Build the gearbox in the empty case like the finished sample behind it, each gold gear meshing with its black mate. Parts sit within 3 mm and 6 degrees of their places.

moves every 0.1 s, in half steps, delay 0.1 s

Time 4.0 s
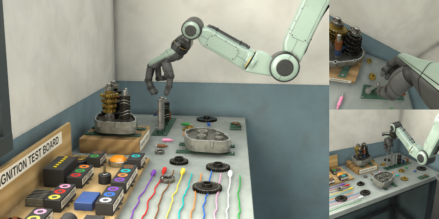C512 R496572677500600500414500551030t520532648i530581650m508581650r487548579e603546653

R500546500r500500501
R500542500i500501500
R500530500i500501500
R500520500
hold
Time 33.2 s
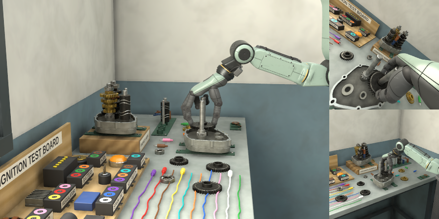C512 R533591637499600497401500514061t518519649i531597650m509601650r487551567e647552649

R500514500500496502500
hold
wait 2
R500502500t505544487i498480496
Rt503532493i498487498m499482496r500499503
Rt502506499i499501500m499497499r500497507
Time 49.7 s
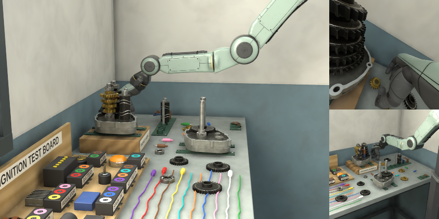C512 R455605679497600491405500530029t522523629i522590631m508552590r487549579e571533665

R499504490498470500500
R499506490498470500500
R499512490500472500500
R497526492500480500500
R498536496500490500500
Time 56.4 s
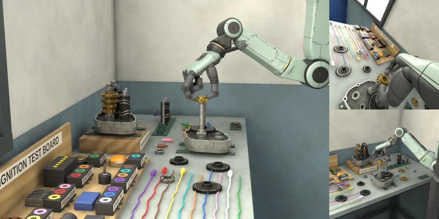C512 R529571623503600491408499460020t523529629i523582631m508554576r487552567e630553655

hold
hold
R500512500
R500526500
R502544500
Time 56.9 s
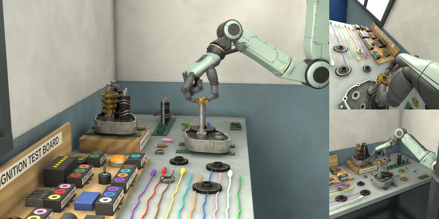C512 R529573623502600491408498460020t523529629i523582631m508554576r487552567e631553655

R500554500
R500562498
R500560500
R500548500
R500536500
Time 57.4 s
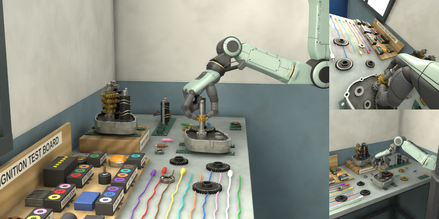C512 R530588623503600491408499460020t523529629i523582631m508554576r487552567e636552656

R500526500
R500518500
hold
R500504498
hold
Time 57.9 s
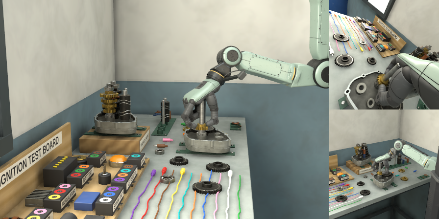C512 R530594623502600491408498460020t523529629i523582631m508554576r487552567e638552656

hold
Rt501512495i502488495
Rt500504499i500496499
Rt500499500i500501500
hold
Rt500499500i500502500
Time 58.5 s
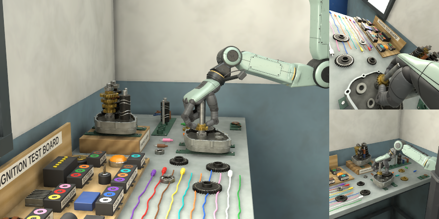C512 R530594623502600490408498460020t522528630i523582631m508554576r487552567e638552656

Rt500498500i500502500
Rt500496500i500503500
Rt500494500i499506500m500499504r500499504
Rt500497499m500498508r500498506
Ri499503499m500498509r500499507
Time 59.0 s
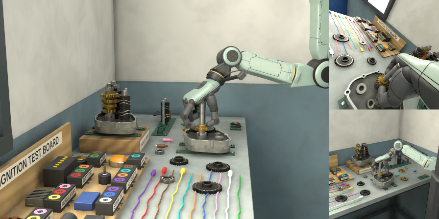C512 R530594623502600490408498460027t522524630i523586631m508553576r487551568e638552656

Rm500500507r500499507
Rt500501500m500501506r500499506
Rr500498505
Rr500499503
Rm500500501
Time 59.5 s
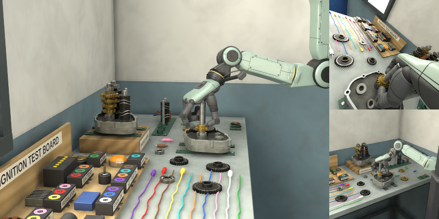C512 R529594623502600490408498460028t522523629i522589630m508552588r487549578e638552656

R500500500
R500482500
R500458502
R500430502
R502410500
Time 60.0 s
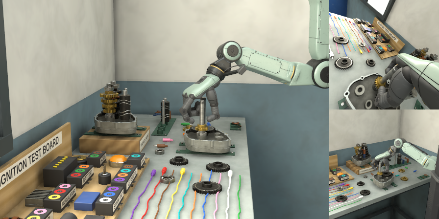C512 R529588623502600491408498460028t522524629i522589630m508552589r487548580e637552656

R500400500
R500402498
R499426486
R498452476
R499476482
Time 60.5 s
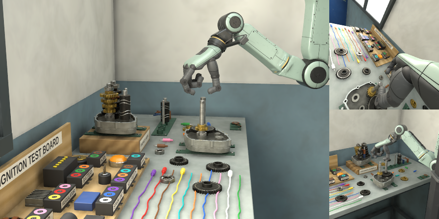C512 R530565621502600491408498460028t522524629i522589630m508552589r487548580e628553655

hold
hold
hold
Rt500500501i500501502m500500501
Rt500495509i500509512m499501514
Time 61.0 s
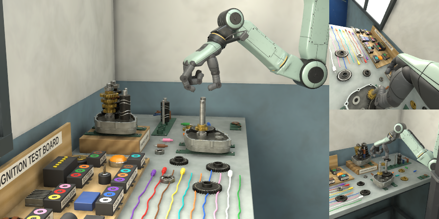C512 R530563619502600491408499460028t522524629i522589630m508552589r487548580e626553654

Rt500482518i502522519m498511537
Rt501470517i506530515m499544555
Rt499471509i508524506m501571544
Rt498482502i507512501m502555522
Rt497493499i504505499m502534503
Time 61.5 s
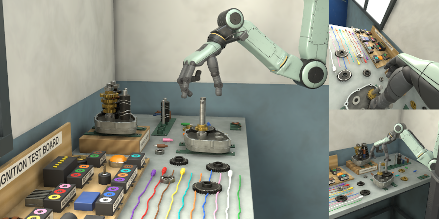C512 R530563619503600491408499460103t522492648i528623649m507606650r487548580e626553654

Rt498497500i502502500
Rm500506500
hold
hold
R500502496t500504501i500497501
R498512472502496500500t500508501i500493501m500496500
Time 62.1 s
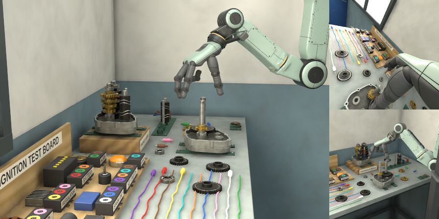C512 R530563619502600491408499460115t519487648i531626649m508626650r487548580e626553654

R496524446502490500500t500511501i500490501m500493500
R495536422502486502500t500511500i500490500m500490500
R494544406502486502500t500510500i500490500m500489500
R493546400502484502500t500504500i500496500m500489500
R493544400502482502500t500504500i500496500m500495500
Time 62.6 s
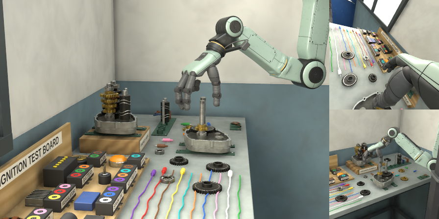C512 R528571603503600493412499452093t520502649i531612650m508615650r487548580e623552652

R493546400502484502500i500497500m500495500
R493546400500484504500t500508500i500498500m500499500r500500499
R493546400500484504500t500501500m500499500r499500500
R493544400500484502500t500503500i500499500m500498500r500500499
R493544400500484502500t500497500m500499500r500500501
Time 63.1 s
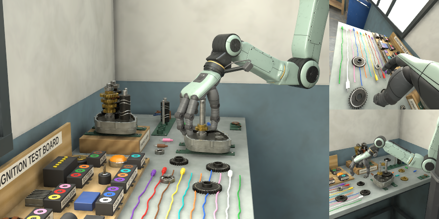C512 R526583576502600497421500439080t520508649i531608650m508608650r486548579e615551645

R493546400500482504500
R493546400500482504500
R494544404500484502500
R495536418500488502500
R496526438500490502500
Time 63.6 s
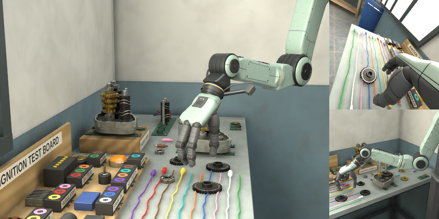C512 R525596549501600500432500427082t520506649i531607650m508607650r486548580e605547632

R498514466
R499504490498498502500
hold
hold
hold
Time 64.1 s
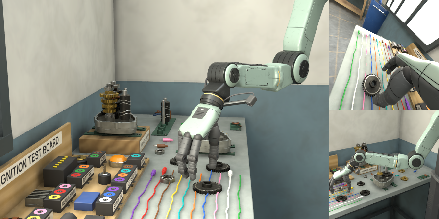C512 R524600541500600500436500423082t520506649i531607650m508607650r486548580e602544627

hold
R514510493
R527520486
R523532488
R508538493
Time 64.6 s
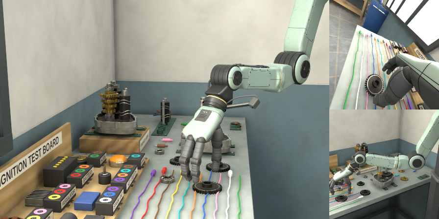C512 R527602539500600500435500424082t520506649i531607650m508607650r486548580e603545627

R500536498
R498524500
hold
R502502502
hold
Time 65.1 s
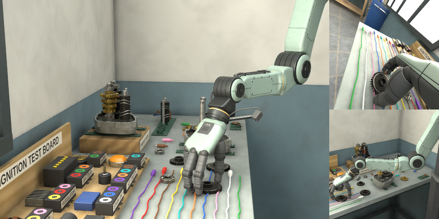C512 R528609538500600500436500424082t520506649i531607650m508607650r486548580e603545627

R500500500
Rt500501500m500498500
Rt500505500i500496500m500495500
hold
Ri500496500m500495500
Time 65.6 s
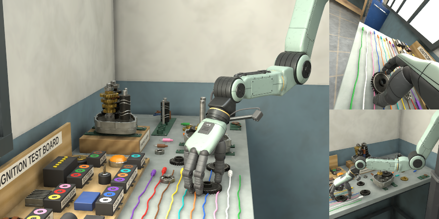C512 R528609539500600500436499424080t520507649i531606650m508606650r486548580e604545627

Rt500499500i500496500m500495500
Rt500499500i500496500m500499500
Ri500496500
Rt500511500m500496500r500500499
Rt502531497i499488499m500486498r500500497
Rt503549489i498478497m499477494r500500496
Rt504552486i498475496m499475493
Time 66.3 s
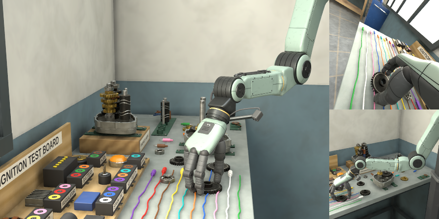C512 R528609539500600500435500424071t520510649i531600650m508600650r486548579e603545627

Rt505550486i498475496m500476494r500500496
Rt505544486i499478496m500476493
Rt505544485m500475493r500500497
Rr500501497
R502508502t506545485m499476493r500501497
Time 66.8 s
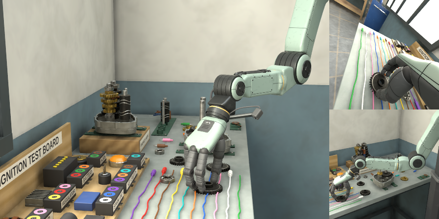C512 R528608538499600499435499424053t518521648i531592650m509595649r486548574e603545627

R502496502
R502478504r500501497
R500448506500502500500
R499424518500506500500
R503424550500514500500r500501498
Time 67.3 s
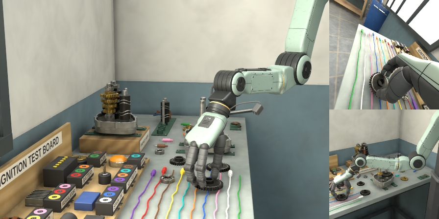C512 R528603539499600499435499424053t518522649i531592650m509595650r486550569e604545627

R505434580500524500500
R505444598500528498500
R505450600500528498500
R505452602502528500500
R505452600502530500500
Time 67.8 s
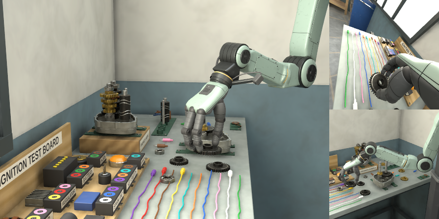C512 R529586560500600499421499439053t518522649i531592650m509595650r486551567e612550638

R505452600502530498500
R505452602502528498500
R503452600502528500500
R503452600502530500500
R505452602502530498500
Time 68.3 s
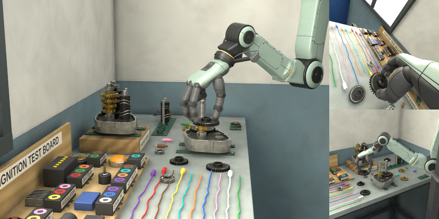C512 R530573587499600499407499463053t518522649i531592650m509595650r486551567e621552648

R505452602502530498500
R505452600502528500500
R505450600502528500500
R505452602502530500500
R505458600502530500500
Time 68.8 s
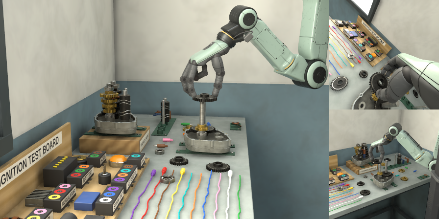C512 R531560614499600499401499489053t518522649i531592650m509595650r486551567e625552652

R504484588502526498500
R503514572502520498500
R501530544502512500500
R499532516
R500520502
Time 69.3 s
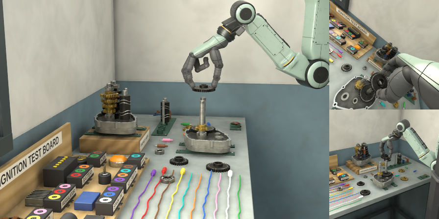C512 R532559635500600499400500510053t518522649i531592650m509595650r486551567e630553655

hold
hold
hold
R498500504498504500500
R499502508496506500500
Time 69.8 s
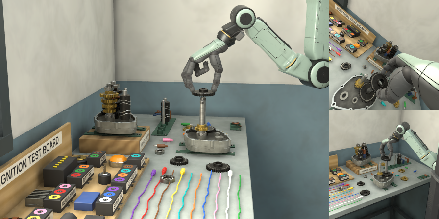C512 R532562636500600499401500510053t518522649i531592650m509595650r486551567e632553655

R501506508496504500500
R502508504
R502510502
R500510500
R500510500
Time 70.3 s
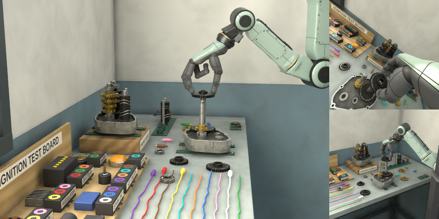C512 R532564637500600497401500513053t518522649i531592650m509595650r486551567e634553656

R500510500
R500506500
hold
hold
R500510500
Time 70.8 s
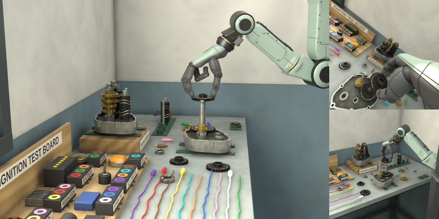C512 R532566637500600497401500513053t518522649i531592650m509595650r486551567e635553656

R500526500
R500544498
R502558498
R502564500
R500560500
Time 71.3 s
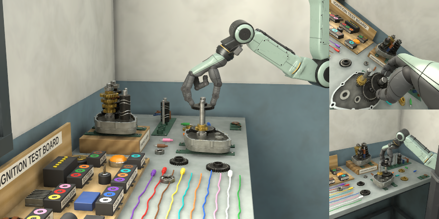C512 R532576637500600497401500513053t518522649i531592650m509595650r486551567e640552657

R500546500
R500532500
R500522500
R500518500
R500508500
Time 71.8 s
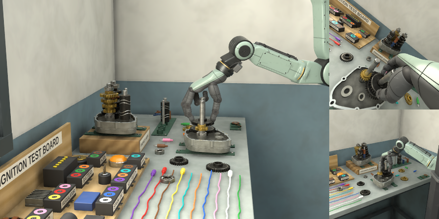C512 R532588637500600497401500513053t518521649i531592650m509595650r486551567e644552658

hold
hold
R500500498t505540488i498482497m499479494r500500501
Rt503520496i498494499m499490498r500499505
R500500500t502496500i499507500m500504500r500499506
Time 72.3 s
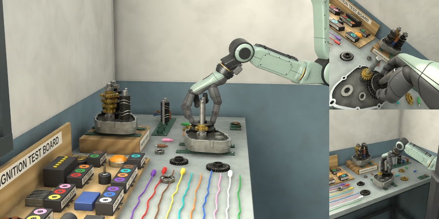C512 R532589637500600497401500513053t518521649i531592650m508595650r486551567e645552658

Rt502487500i500511500m500508500r500496509
Rt502485500i500513500m500510500r500498508
Rt501486500i500507500m500507500r500499506
Rt500496500i500502500m500502500
hold
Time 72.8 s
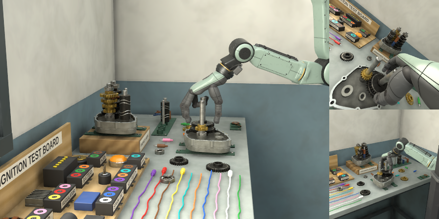C512 R532589636500600497401500513077t520508649i530604650m508604650r486548579e645552658

Rt499502500m500499500
hold
Rt500501500
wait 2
R500486500t500504500i500497500m500497500
R500468500t500507500i500493500m500493500
R500446500t500510500i500490500m500490500
R500428500t500504500i500498500m500498500
